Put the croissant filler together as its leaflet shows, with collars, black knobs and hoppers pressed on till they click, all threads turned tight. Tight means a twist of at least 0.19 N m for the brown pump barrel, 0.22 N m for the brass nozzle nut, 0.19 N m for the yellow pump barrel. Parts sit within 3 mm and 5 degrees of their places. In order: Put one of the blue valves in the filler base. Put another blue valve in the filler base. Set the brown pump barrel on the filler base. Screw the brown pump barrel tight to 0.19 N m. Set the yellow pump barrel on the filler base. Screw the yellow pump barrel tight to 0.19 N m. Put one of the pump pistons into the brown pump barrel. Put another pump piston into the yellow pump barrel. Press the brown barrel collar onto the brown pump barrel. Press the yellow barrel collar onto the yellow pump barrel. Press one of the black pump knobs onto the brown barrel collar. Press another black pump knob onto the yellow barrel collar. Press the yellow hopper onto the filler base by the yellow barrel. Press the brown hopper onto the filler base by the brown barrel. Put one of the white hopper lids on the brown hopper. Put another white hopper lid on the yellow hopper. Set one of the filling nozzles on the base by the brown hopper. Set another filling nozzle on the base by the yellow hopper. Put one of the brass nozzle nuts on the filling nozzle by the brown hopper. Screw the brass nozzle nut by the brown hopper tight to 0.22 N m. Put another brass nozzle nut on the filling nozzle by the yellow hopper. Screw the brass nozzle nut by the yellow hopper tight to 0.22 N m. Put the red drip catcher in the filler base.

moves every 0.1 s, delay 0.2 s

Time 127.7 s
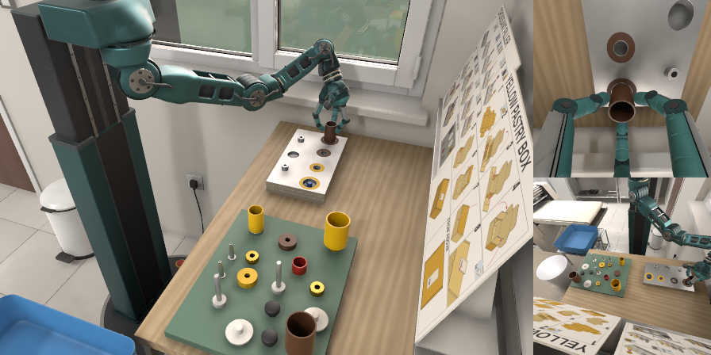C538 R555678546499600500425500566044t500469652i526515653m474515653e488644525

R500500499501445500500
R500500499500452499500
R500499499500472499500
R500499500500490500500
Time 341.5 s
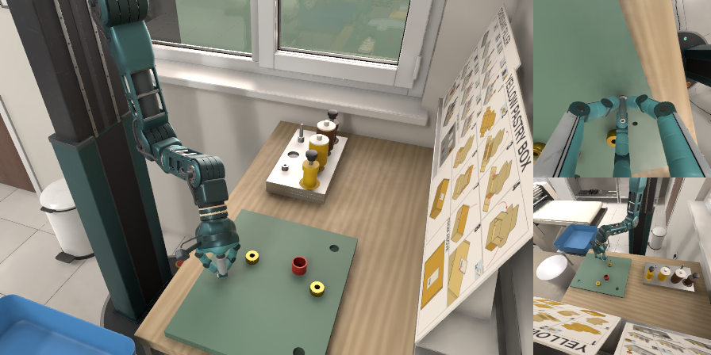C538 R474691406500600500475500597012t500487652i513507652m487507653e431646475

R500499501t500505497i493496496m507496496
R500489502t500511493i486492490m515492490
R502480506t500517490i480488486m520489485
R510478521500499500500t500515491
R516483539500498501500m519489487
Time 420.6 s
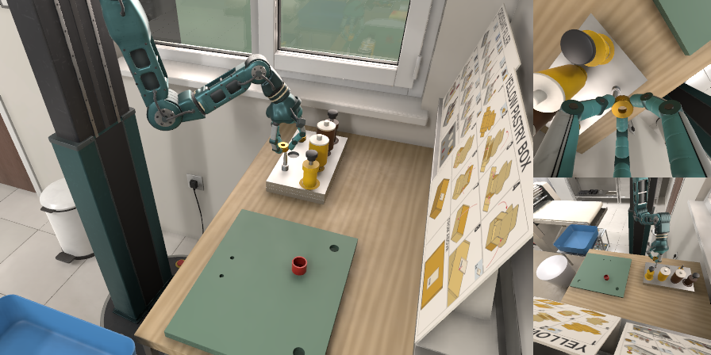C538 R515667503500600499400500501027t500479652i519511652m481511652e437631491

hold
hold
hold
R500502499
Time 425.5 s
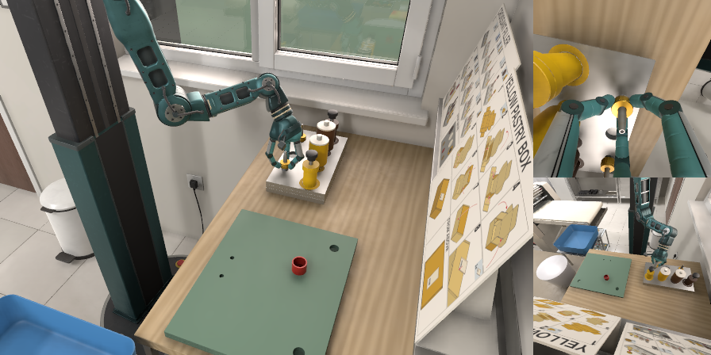C538 R516685504500600500435500576026t500479652i519511652m481511652e443629495

R500500500500550501500
R500500500500546501500
R500500500500530501500
R500500500500512500500
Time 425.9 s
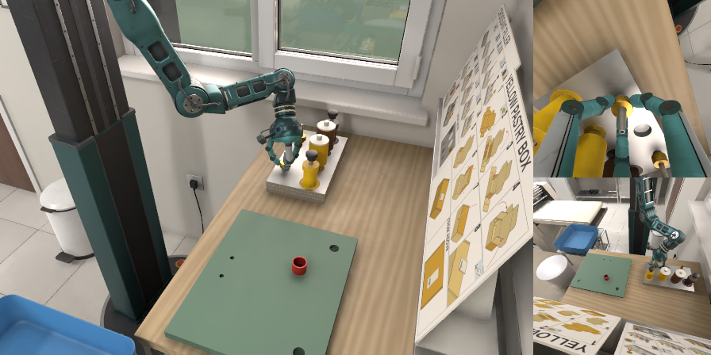C538 R515685504500600500501500600026t500479652i519511652m481511652e455625499

hold
hold
hold
hold
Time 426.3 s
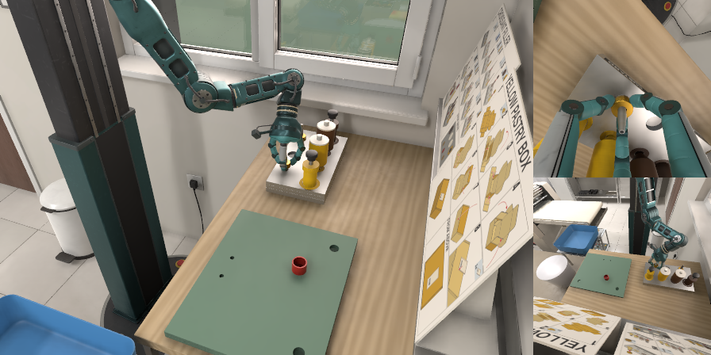C538 R515685504500600500519500598026t500479652i519511652m481511652e457624500

hold
R500501500
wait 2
Rt500514494i482490491m518490491
Rt500501500i499500500m501500500
Rt500499500i501500500m499500500
R500500500500496500500t500498500i501501500m499501500
R500501500500480500500t500498499i501501499m499501499
R500501500500462500500t500498499i502501499m498501499
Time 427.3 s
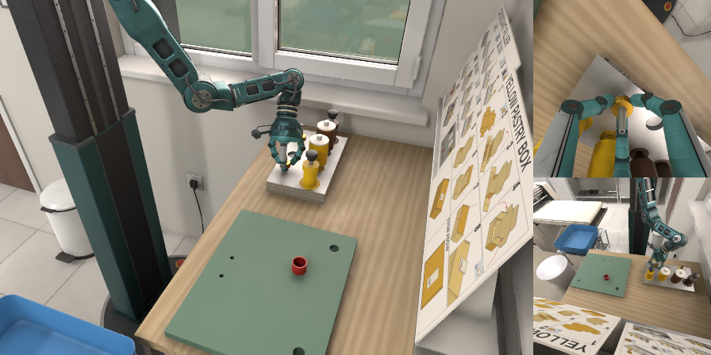C538 R515685504500600500519500598031t500477653i521512652m479512653e456624500

R499500500500452500500t500497500i502501500
R499499500500451500500t500498500i502501500m498501500
R500499500500451499500
R500500500500450499500t500499500
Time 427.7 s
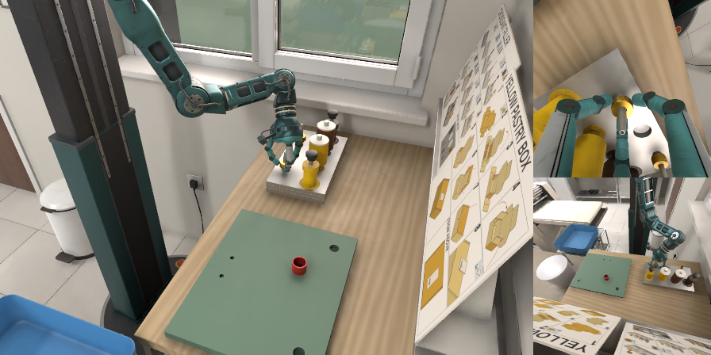C538 R516685504500600500474500597035t500474652i522513652m478513652e449627498

R500500499500450500500
R500500499500451500500m499501501
R500500499500451500500
R500500499500454499500i501500501
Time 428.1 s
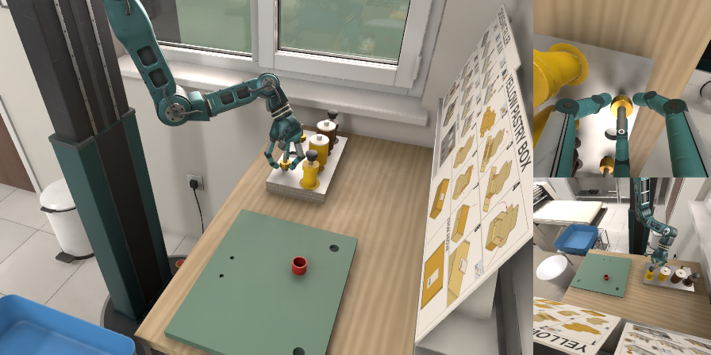C538 R515685504499600500417500556037t500473652i523514652m477513652e439631493

R500499499500470499500
R500500500
R500500500500498500500
hold
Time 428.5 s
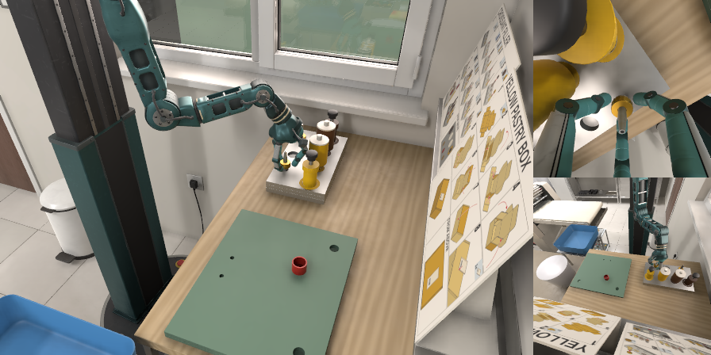C538 R515685504500600500400500498039t500473652i524514653m476514653e433632490

hold
hold
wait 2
R499500500
hold
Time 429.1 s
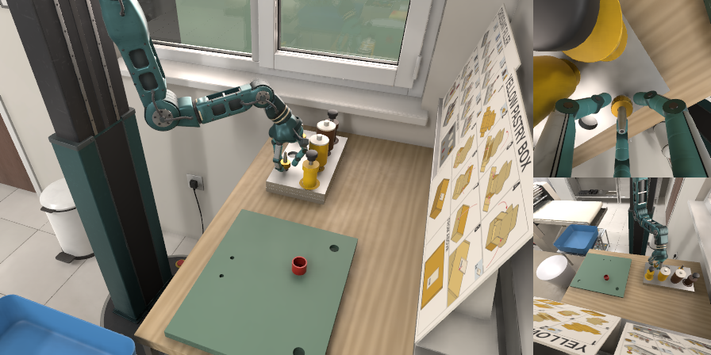C538 R515685504500600500400500497039t500473652i524514653m476514653e433632490

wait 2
Rt500504501i495497500m505497500
hold
R501500500500501500500t500505500i495497500
R501500500500504500500t500501500i495497500m505497500
R500500500500520500500t500502499i498499499m502499499
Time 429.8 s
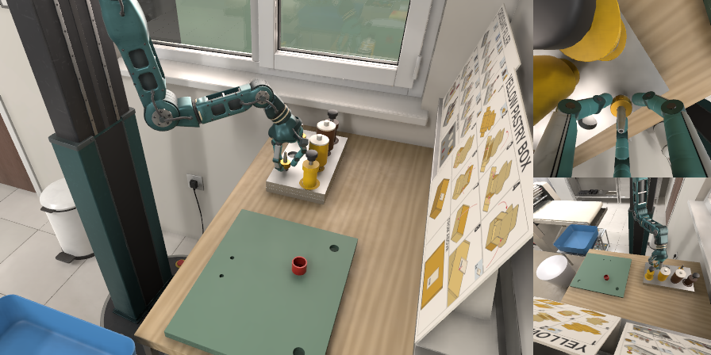C538 R515685504500600500400500497033t500475653i521512653m479512653e433632490

R499500500500538500500t500512495i486492493m515492493
R500501500500548500500t500523489i474485483m526485483
R501500500500549500500t500530484i467481476m534480475
R501500500500550500500m533481476
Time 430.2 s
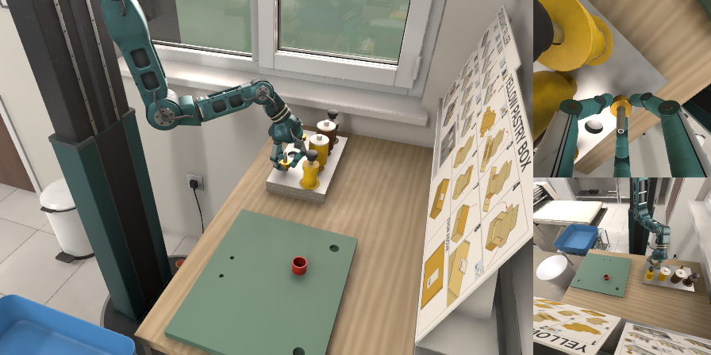C538 R515685504500600500406500533028t500476653i518511652m481511653e436631492

R501499500500550500500i469482477
R501499500500550500500
R501499500500549500500
R501499499500549500500
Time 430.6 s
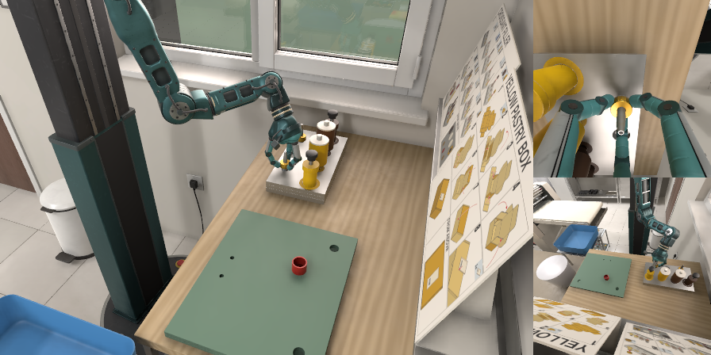C538 R515685504500600500451500587026t500478652i518510652m481511652e446628497

R501499499500546500500
R500499499500530500500
hold
R500499499501502500500
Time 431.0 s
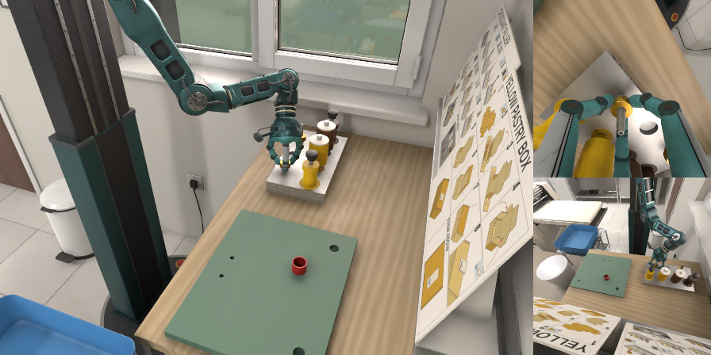C538 R515685504500600499515501599026t500478652i518510652m481511652e456624500

hold
hold
Rt500521490i475486485m526485484
R500499499500496500500t500507497i491495496m509494496
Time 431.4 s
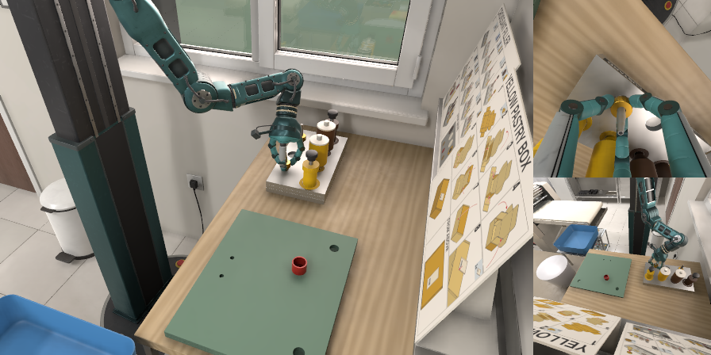C538 R515685504501600500519500598026t500478652i518510652m481511652e456624500

R500499499501479500500t500499500i501500500m499500500
R500499499501461500500t500499500
R500500499500452500500t500499500i501501500m499501500
R500500500500450500500t500498500i501500500m498501500
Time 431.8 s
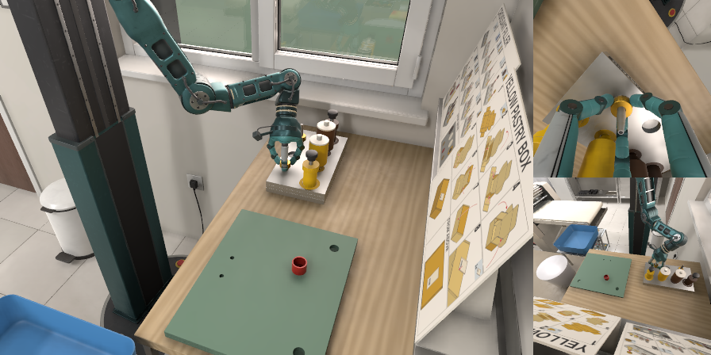C538 R515685504500600500501500600030t500476653i520511653m480512653e455625499

R500500500500450500500t500496499i502501499m497502499
R500500500500450500500
R499501500500450500500t500498500
R499500499500451499500i502501500
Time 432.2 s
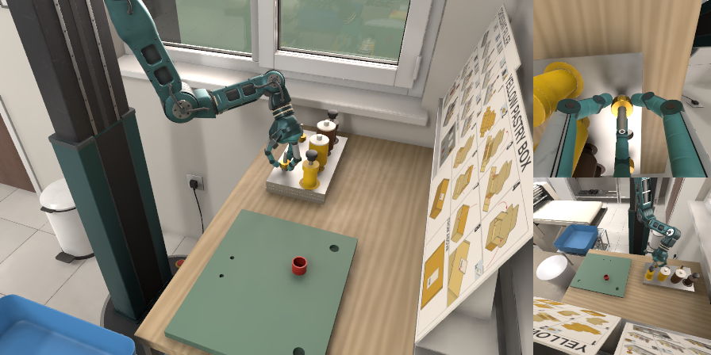C538 R515685504499600500435500576035t500473652i521512652m477513652e444629496

R499500499501451499500
R500500499500454499500
R501500499500470499500
hold
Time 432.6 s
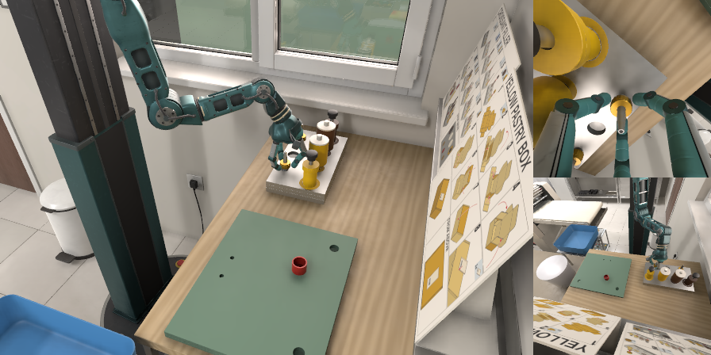C538 R515685504500600500400500508038t500472652i523513652m476514652e434632490

R500500500500498500500
hold
hold
Rt500503500i499499500m501499500
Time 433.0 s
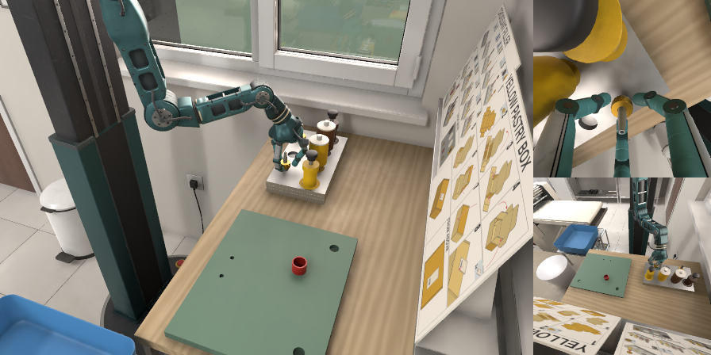C538 R516685504501600500400501497039t500472652i523514652m476514652e433632490

R500500500500501501500t500505500i497498500m503498500
R500500500
R500500500500504500500t500505500i497498500m503498500
R499500500500520500500t500499500i497498501m503498501
R499500500500538500500t500499500i496498501
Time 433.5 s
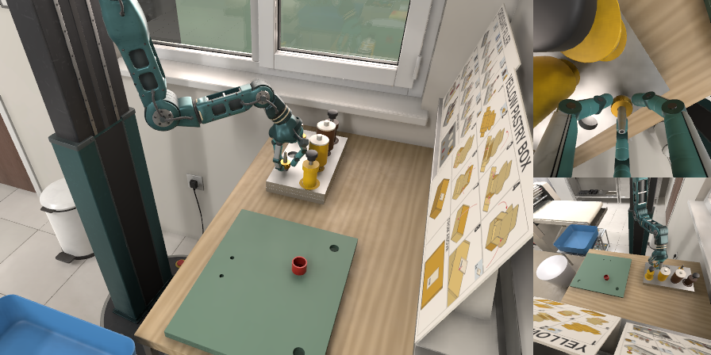C538 R515685504500600500400500498032t500476653i521512652m478513652e433632490

R500500500500548500500t500502499i499500500m499500500
R500500500500549500500t500514495i488493494m512493494
R501500501500550500500t500524489i477487484m525485484
R501500501500550500500t500529484i469482477m533481477
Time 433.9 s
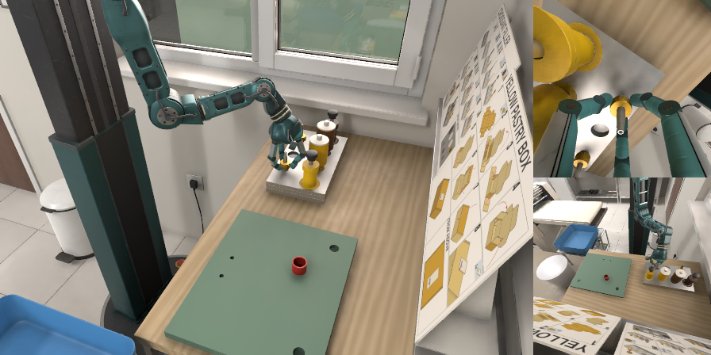C538 R515685504500600500413500549031t500476653i519511653m479512653e438631493

R501500500500550500500
R501499500500549500500t500527485
R501499500500549500500
R501499500500546501500
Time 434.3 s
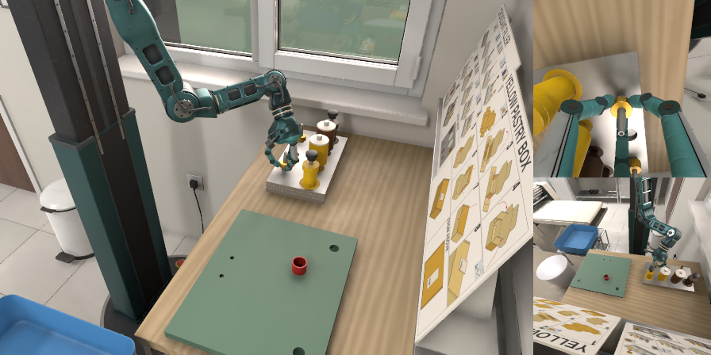C538 R515685504500600500467500594026t500479652i518510651m480511652e449627498

R501499500500530501500
R501499499500512500500
hold
hold
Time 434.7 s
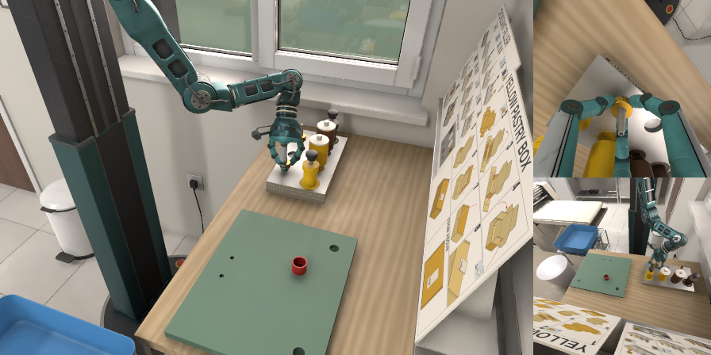C538 R515685504500600499517501598026t500479652i518510651m481511651e456624500

Rt500521490i477486485m524485485
R501499499501496500500t500507497i491495496m509495496
R501499499501479500500t500499500i501500500m499500500
R500499500501461500500t500499500
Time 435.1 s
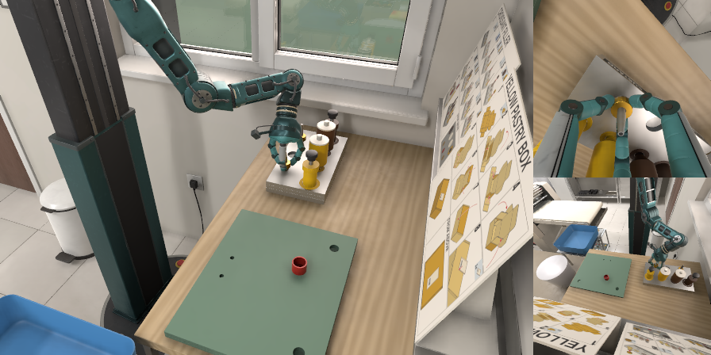C538 R515685504500600499519501598027t500478652i518510651m480511652e456624500

R500499500500451500500t500498500i501500500m499501500
R500500500500450500500t500498500i501500500m498501500
R500500500500450500500t500498499i501501499
R500500500501450499500
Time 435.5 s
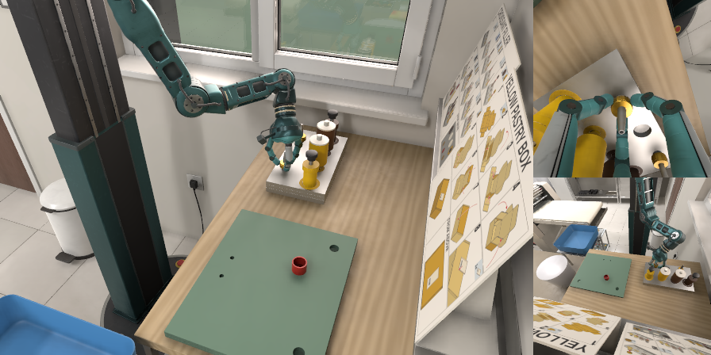C538 R515685504499600500466500594032t500475652i521512652m478513652e447628497

R500500500500450499500t500499500
R499500499500451500500
R499500499500451500500
R500500499500454499500i502501501
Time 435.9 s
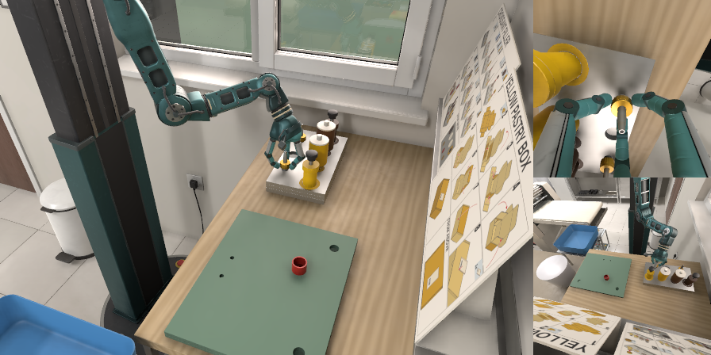C538 R515685504500600500417500556035t500474652i521512651m477513652e439631493

R501500499500470499500t500499500m499500500
hold
Rm499501500
Ri501501500
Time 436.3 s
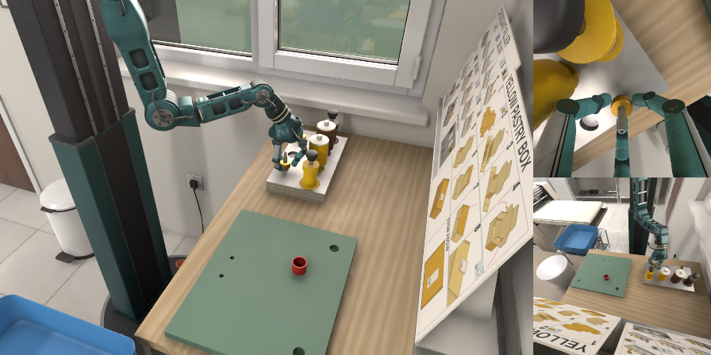C538 R515685504500600500400500497036t500473652i523513652m477513652e433632490

Rt500502500i498499500m502499500
Rt500504500i496498500m503498500
hold
R500500500500501500500t500504500i496498500m503498500
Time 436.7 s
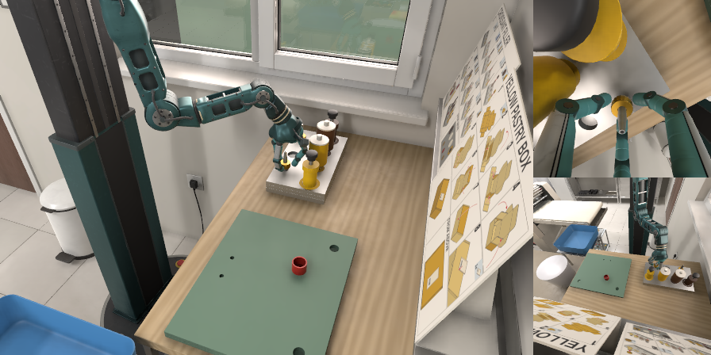C538 R515685504500600500400500498034t500474652i522513652m478513652e433632490

R500500500500504500500t500499500i496498500m504498500
R499500500500520500500t500504499i494497498m505497498
R499501500500538501500t500514494i482489490m518490491
R500501501500548500500t500525487i472484480m528483481
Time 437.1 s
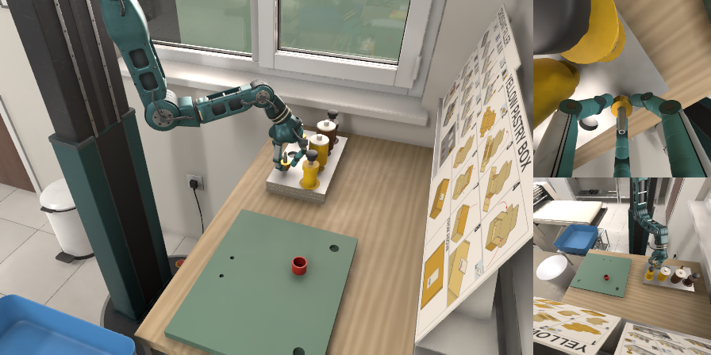C538 R515685504500600500400500503031t500475652i520511653m479512653e433632490

R501500501500549500500t500528485i469482478m531482478
R501500500500549500500i470483478
R501499500500550500500t500526486
R501499500500550500500m530482479
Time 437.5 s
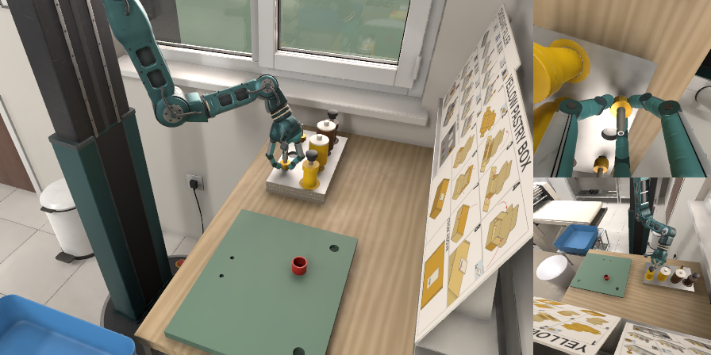C538 R515686504500600500429499570026t500478651i517510651m481511651e441630494

R501499500500550500500m530482479
R501499500500549500500
R501499499500546501500
R501499499500530501500
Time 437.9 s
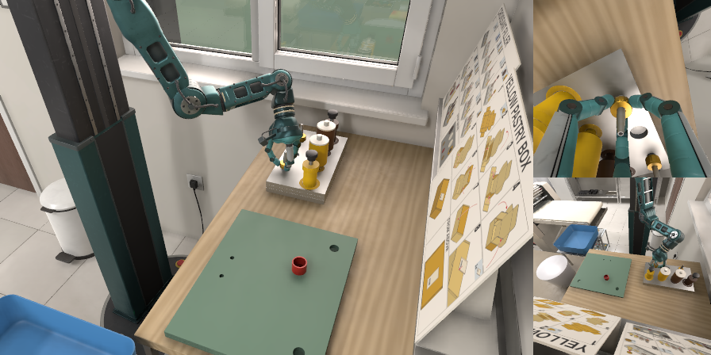C538 R515686504500600500484500599026t500478651i517510651m481511651e449627498

hold
hold
hold
Rt500514494i484490491m516490491
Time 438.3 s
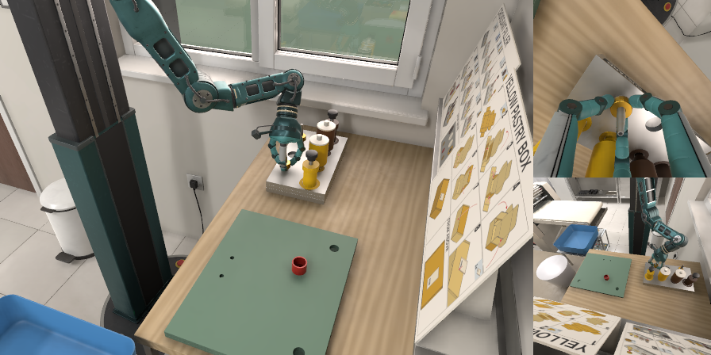C538 R515686504500600500519500598026t500478651i518510651m481511651e457624500

R500499499500496500500t500499500i499500500m501500500
R500499499501480500500i501500500m499500500
R500500499501461500500t500498500i501501500m499501500
R500500499501452500500t500498500m499501500
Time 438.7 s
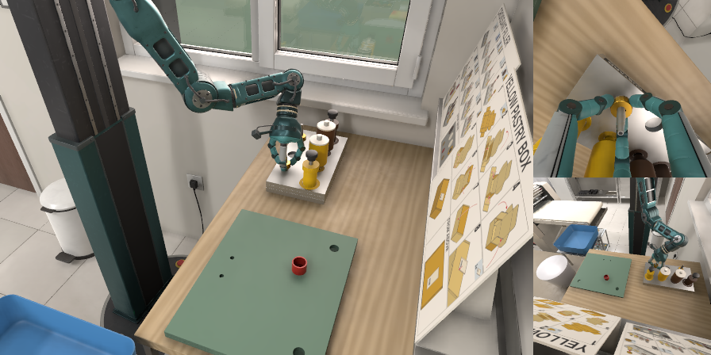C538 R515685504500600500509500600030t500476652i520511652m480512652e455625500

R499500500500450499500i500500499m499501500
R500500500500450499500
R500500500500450500500
R500500500500451500500t500501500
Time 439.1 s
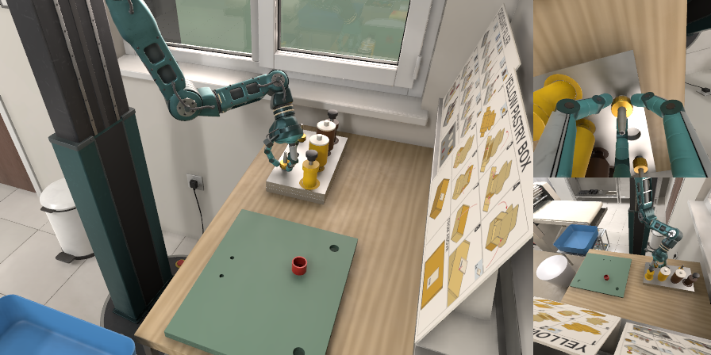C538 R515685504500600500442500581033t500474652i521512652m478513652e444629496

R499500500501451499500
R499500499501450499500
R500500499500454499500
R501500499500471499500
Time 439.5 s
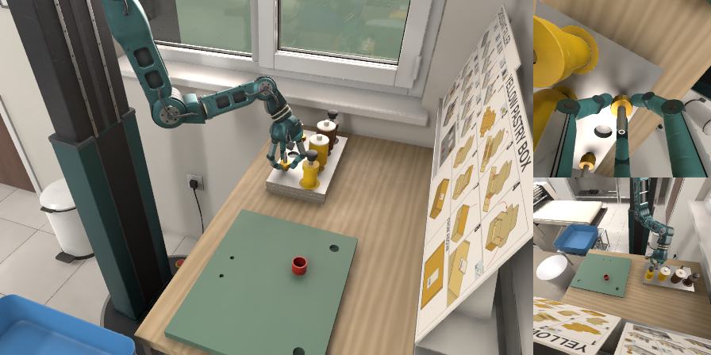C538 R515685504499600500405499532033t500474652i521512652m478513652e437631492

R501500500500488500500
R500500500
hold
Rt500502501i502501501m501499501
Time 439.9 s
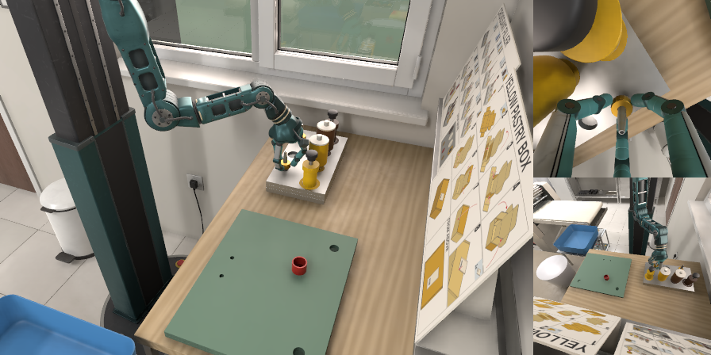C538 R515685504500600500400500497033t500475652i521512652m478513652e433632490

R500500500500501500500t500504501m503498501
Rt500504500
R500500500500501500500t500499500m505497500
R499501500500504500500t500507497i493496497m508496496
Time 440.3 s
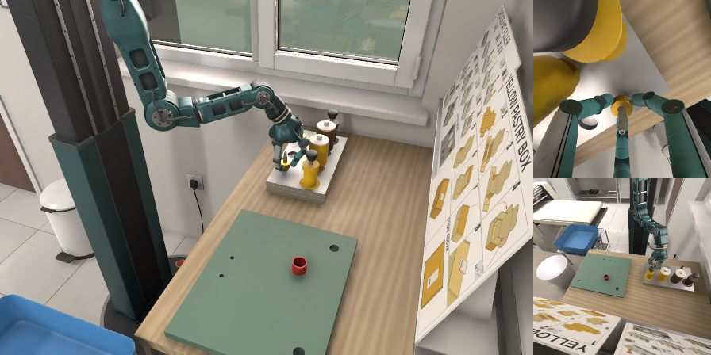C538 R516685504500600500400500498032t500476653i522513652m479512653e433632490

R499501499500520500500t500517492i480489490m520488488
R499500499500538501500t500522489i476486486m524486484
R500500499499548501500t500523489i477487487m525486484
R500500499499550500500t500525488i475485485m527484482
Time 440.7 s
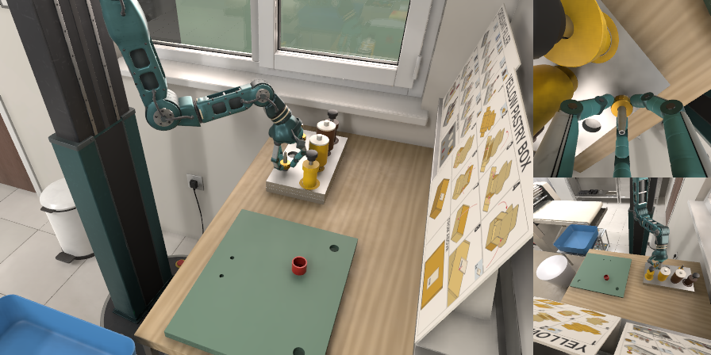C538 R515685504500600501403499525027t500478652i519511651m482511652e435631491

R499499499499550500500t500527486i472484482m530482479
R499499499500550500500t500528485i471483480m531481477
R499499499500549500500m531481477
R499499500500549500500m531481477
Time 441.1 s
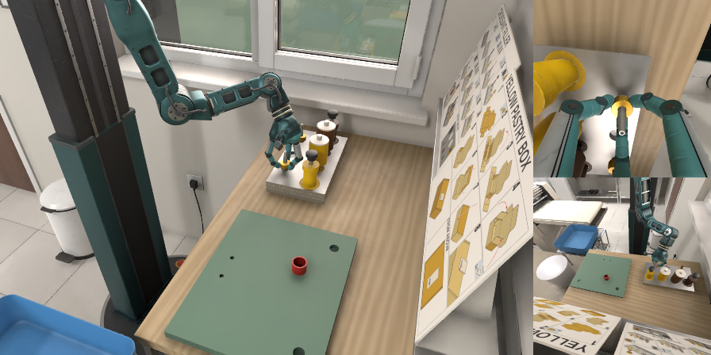C538 R516686504500600500443500582026t500479652i519511651m482511652e443629496

R499499500500549501500
R499499499500546501500t500525487i474484483m529482480
R499499499500530501500t500520491i480488489m522486486
Ri480488489m522486486
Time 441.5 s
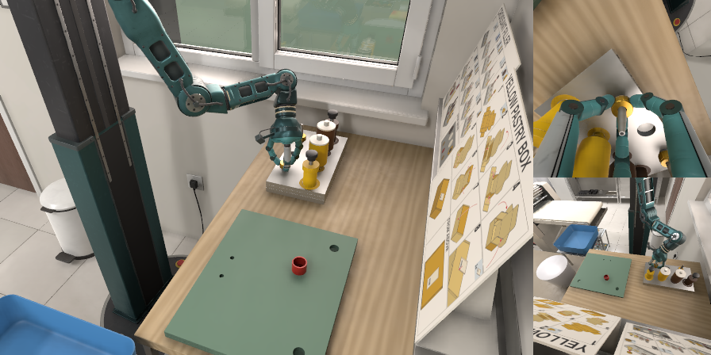C538 R516686504500600500509500600026t500479652i519511651m482511652e455625499

R499499499500502500500t500522489i477486486m525484483
Rt500525486i474484482m528482480
Rt500527485i471482480m531481477
R500500500500500500500i471482480m531481477
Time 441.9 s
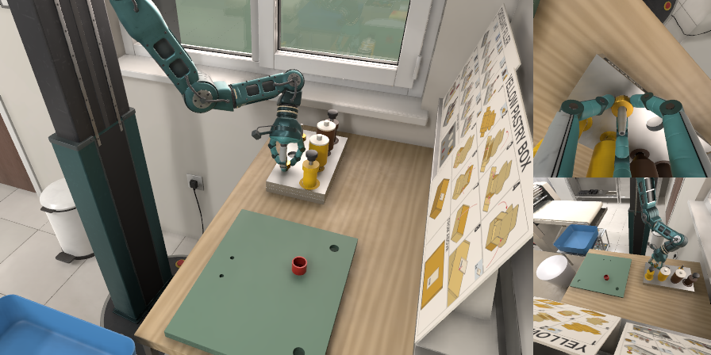C538 R516686504500600500520500598026t500479652i519511651m482511652e457624500

Rt500527485i471482480m531481477
Ri471482480m531481477
Ri471482480m530481478
Rt500524488i475484484m527483482
R499499500t500510496i489493495m512492494
R499499500500498500500t500499500i500500501m500500501
R499499500501483500500t500499500i501500500m499500500
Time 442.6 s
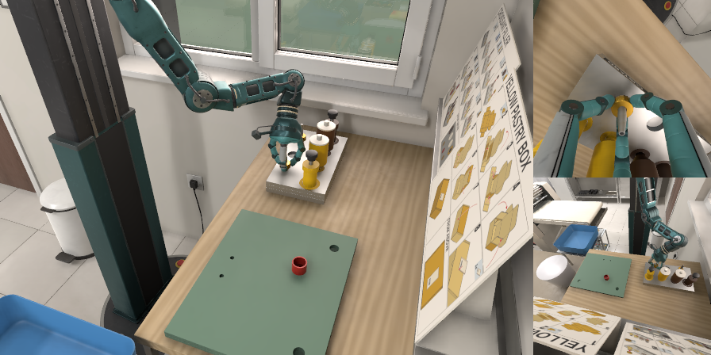C538 R516686504500600500520500598027t500478652i519511651m482511652e457624500

R499500500501464500500t500499500i501501500m499501500
R499500500500453500500t500499499i501501499m499501499
R499500500500451500500t500498499i502501499m498501499
R500500500500451500500t500498499i502501499
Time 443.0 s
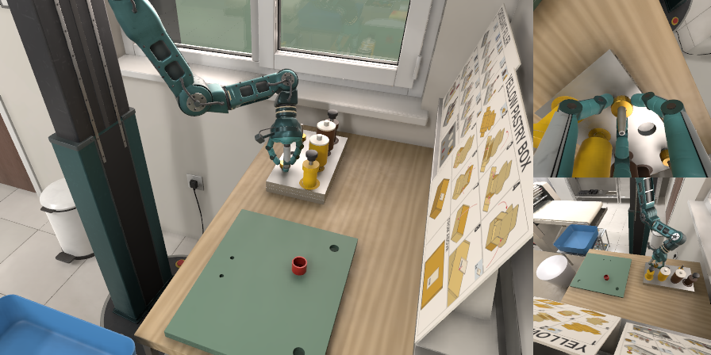C538 R515685504500600500478499597032t500475653i521512652m479512653e450627498

R500500500500450499500i501500500
R500500499500450499500
R499500499500451499500t500499500i500500501m499501500
R500500499500451500500t500499501i501501501
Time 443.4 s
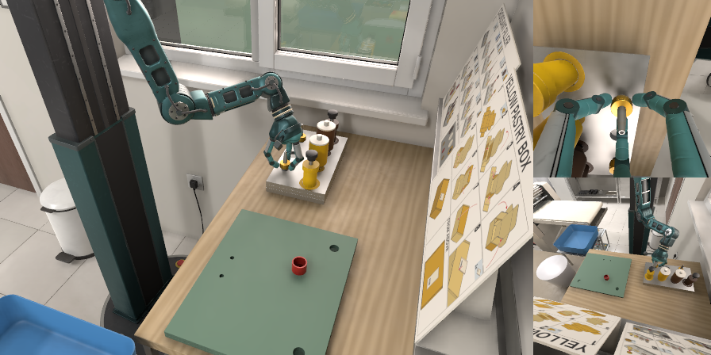C538 R515686504499600500419499559036t500474652i522513651m478513652e439630493

R500500499500452500500
R501499499500467499500
R500499500500485499500m499501501
R500500500
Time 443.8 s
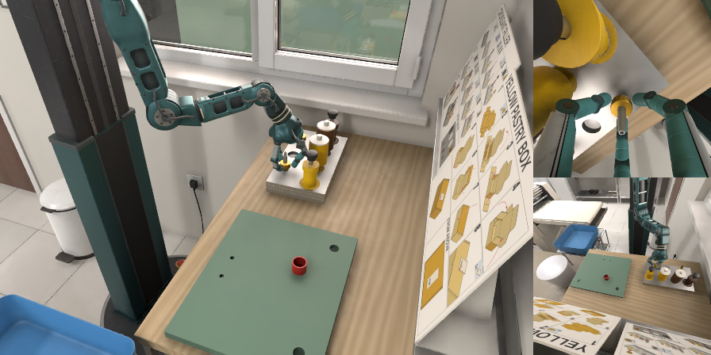C538 R515685504500600500400500501038t500473653i523513652m477513652e434632490

hold
Rt500502500i500500501m502499500
Rt500506500i497498501m505497500
R500500500500501500500
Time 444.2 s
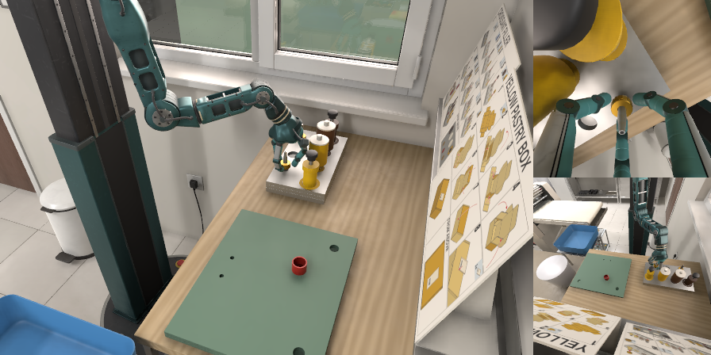C538 R515685504500600500400500497038t500473653i524514652m476514653e433632490

Rt500506500i495497500m505497500
R500501500500502500500t500500499i495497499m501499499
R499501500500517500500t500504498i496497498m505497498
R499501500500535501500t500515494i483490491m518490491
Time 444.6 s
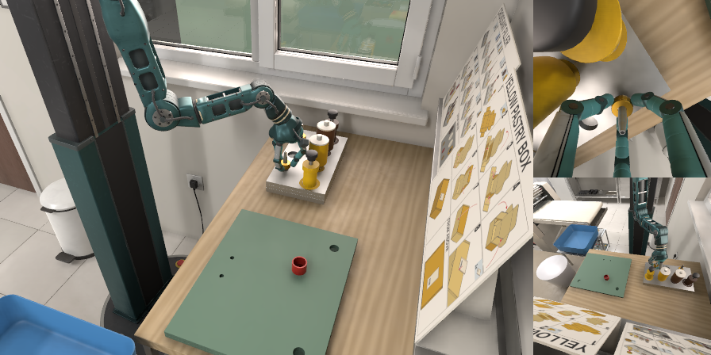C538 R516685504500600500400500499030t500477653i521512653m479512653e433632490

R500500500500546500500t500525488i473484483m529483482
R500500500500549500500t500530484i468482477m533481476
R500500500500550500500
R500499500500550500500
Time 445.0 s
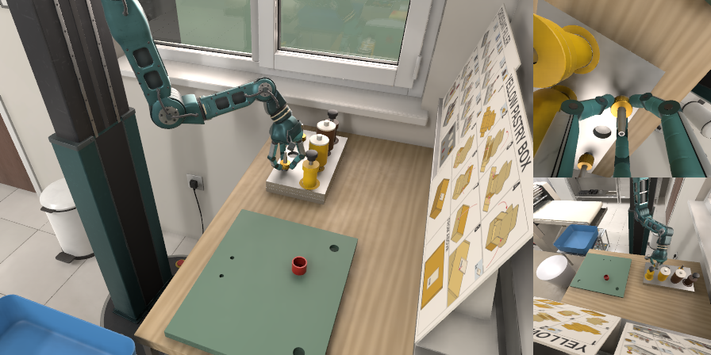C538 R515686504500600500416500554026t500478652i518510652m481511652e438631493

R500499500500550500500i469482478m532481477
R500499500500549501500m532481477
R500499500500550501500
R500499500500548500500
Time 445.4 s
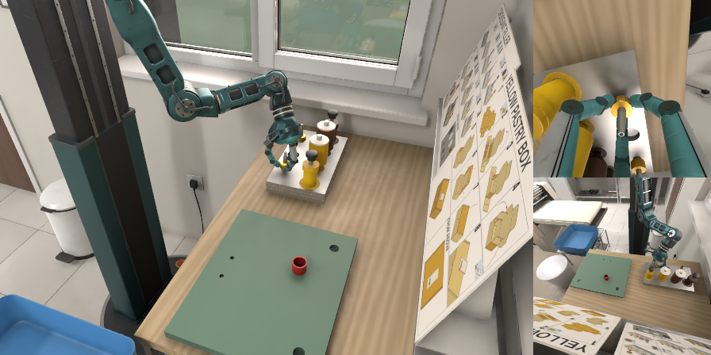C538 R515686504500600500472500596026t500478652i518510652m481511652e448627498

R500499499499533500500
R500499499500515501500
hold
hold
